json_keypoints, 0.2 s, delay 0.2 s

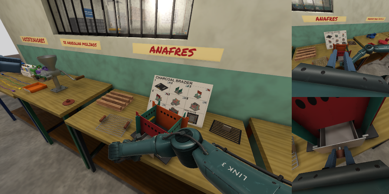R 530 -3 49, 51 -51 -70, -71 -70 -1, 25. L 401 282 561, 56 -76 -32, -82 -55 -13, 22. Base. Camera 120 -5 636, 86 -4 -52, -5 -100 0
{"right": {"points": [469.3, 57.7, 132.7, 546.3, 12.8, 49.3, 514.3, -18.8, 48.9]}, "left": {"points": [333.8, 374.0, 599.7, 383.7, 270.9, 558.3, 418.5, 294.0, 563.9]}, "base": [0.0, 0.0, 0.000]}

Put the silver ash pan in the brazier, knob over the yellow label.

{"right": {"points": [503.2, 22.8, 131.7, 572.0, -32.2, 49.5, 557.7, -46.2, 49.4]}, "left": {"points": [333.4, 374.2, 599.8, 383.3, 271.0, 558.4, 418.0, 294.2, 564.0]}, "base": [0.0, -0.1, 0.000]}
